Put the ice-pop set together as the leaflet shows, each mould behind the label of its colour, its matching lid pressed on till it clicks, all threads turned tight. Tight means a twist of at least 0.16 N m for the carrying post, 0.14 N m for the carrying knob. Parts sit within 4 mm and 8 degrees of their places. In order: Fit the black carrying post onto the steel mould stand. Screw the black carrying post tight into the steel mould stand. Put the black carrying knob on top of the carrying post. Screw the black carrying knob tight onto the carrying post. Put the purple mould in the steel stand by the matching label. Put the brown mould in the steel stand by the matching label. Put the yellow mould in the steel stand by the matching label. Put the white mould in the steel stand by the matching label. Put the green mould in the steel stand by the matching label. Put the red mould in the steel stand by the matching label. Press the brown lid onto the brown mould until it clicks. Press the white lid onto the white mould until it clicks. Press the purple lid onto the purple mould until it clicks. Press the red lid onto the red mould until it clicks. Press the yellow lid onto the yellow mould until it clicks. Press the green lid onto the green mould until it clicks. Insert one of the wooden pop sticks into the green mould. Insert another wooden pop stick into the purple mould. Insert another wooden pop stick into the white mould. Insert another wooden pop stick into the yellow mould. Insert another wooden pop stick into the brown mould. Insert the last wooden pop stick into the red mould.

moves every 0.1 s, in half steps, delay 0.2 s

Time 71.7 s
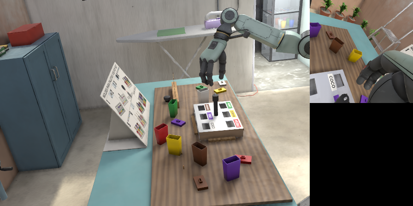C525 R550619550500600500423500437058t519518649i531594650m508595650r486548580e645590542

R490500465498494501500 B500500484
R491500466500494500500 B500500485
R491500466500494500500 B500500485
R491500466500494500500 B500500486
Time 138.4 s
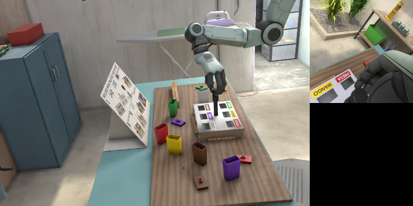C525 R549630546500600500536500407032t519530648i531581650m509582650r487548580e617585585

R501500502501588502500t501515496i499493498m499492498r500500497
R502500499501588502500t501514497m500492498r500500497
R502500499501582502500r500500497
R500500500500574503500r500501497
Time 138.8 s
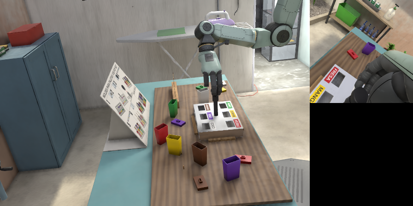C525 R549630547501600501489501401030t520533648i531581650m508582649r487548575e631589587

R500500500500570503500r500501497
R500500500501566502500
R500500500501562502500r500501497
R500500500501560502500
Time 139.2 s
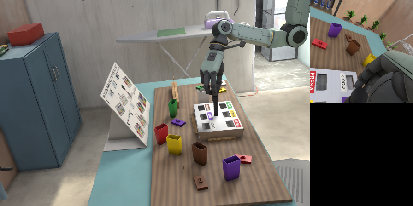C525 R549630546501600500436501424030t520533648i531581649m508581650r487549571e647592588

R500500500501558502500
R501500502501558502500r500502499
R501500502500558500500
R500500500500558500500
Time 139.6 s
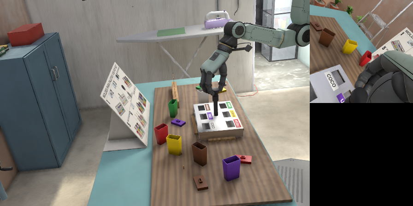C525 R549630546501600501408501461030t520532648i531581649m508581650r487550568e654592589

R500500500501560502500
R501500502501562502500
R498500501500562500500
R498500501500566500500
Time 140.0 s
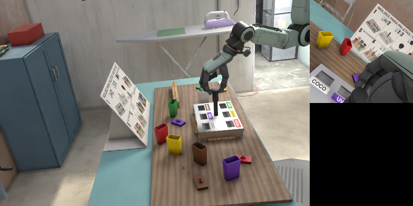C525 R549630546500600500400500504030t520533649i531581649m508581650r487552568e654592589

R498500501502572499500
R498500501502578499500
R498500501502584499500
R501500502502578499500
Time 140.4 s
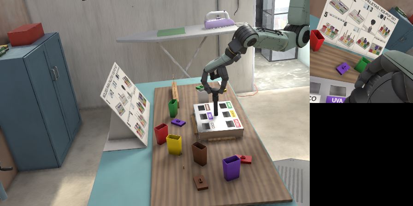C525 R549630546500600500415500553030t520532649i531581649m508581650r487552568e646592583

R501500502502546499500
hold
hold
R501500502500500500500t500514497
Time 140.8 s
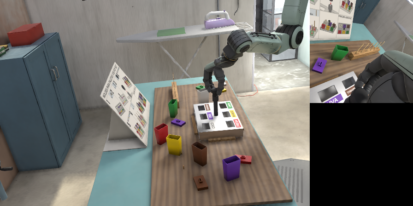C525 R549630546500600500452499588030t520532649i531581649m508581650r487552568e634589573

R500500503t499507498i500497499m500497499
Rt499500500i500501500m500501500
hold
R501500502499498498500t500500499m500501500
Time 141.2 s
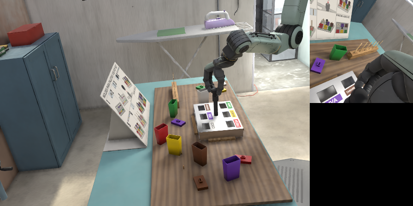C525 R549630546500600501454499589031t520531649i531581649m508581650r487552568e634589573

R501500502499490498500t500500499i500501500m500501500
R500500500500476500500t500499500i500502500m500502500
R500500500500448500500t500497500i500504500m500503500
R501500502500424500500i500502500
R502500503498420501500r500498504
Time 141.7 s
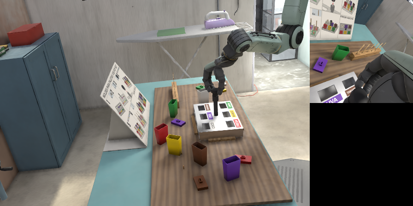C525 R549630546500600500446500584035t520529648i531583649m508583650r487552568e636589574

R501500502498422501500t499499500r500499506
R500500500498426501500r500499506
R499500498498432501500i500501500r500499506
R500500500498438501500r500498505
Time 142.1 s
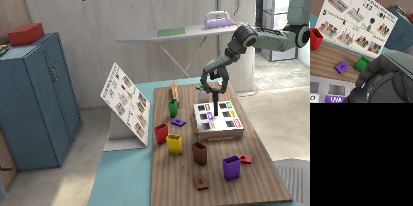C525 R549630546501600501409501541039t520527648i531585650m508585650r487550571e648592584

R500500500498440501500r500498504
R501498502498440501500
R500498500498440501500
R500500500497442500500r500500501
